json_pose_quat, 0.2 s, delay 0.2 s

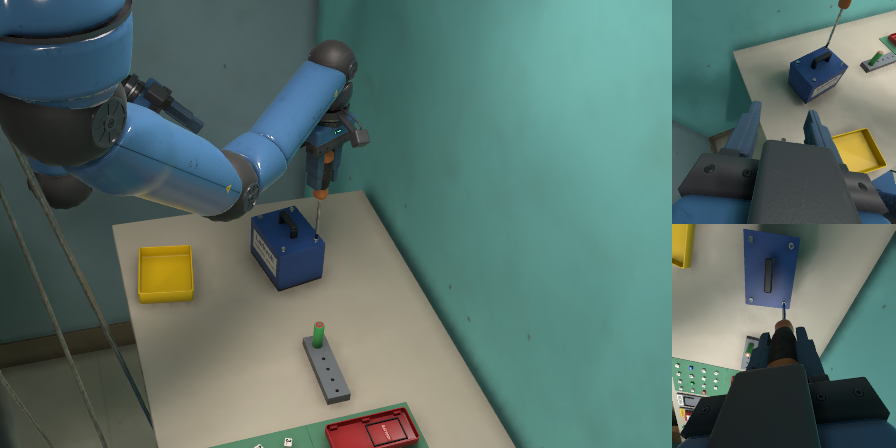R 502 178 241, 0 0 -100, 89 46 0, 30. L 313 403 210, 74 -38 -56, -51 -86 -10, 55. Base. Camera 67 -898 1076, 31 71 -63, 94 -34 9
{"right": {"position": [0.502, 0.178, 0.241], "rotation": [0.000, -0.519, -0.855, -0.001], "gripper": 0.030}, "left": {"position": [0.313, 0.403, 0.210], "rotation": [0.082, 0.844, -0.256, 0.463], "gripper": 0.055}, "base": [0.000, 0.000, 0.000]}

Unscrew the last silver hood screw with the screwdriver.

{"right": {"position": [0.504, 0.178, 0.240], "rotation": [0.000, -0.060, -0.998, 0.000], "gripper": 0.000}, "left": {"position": [0.314, 0.403, 0.209]}}
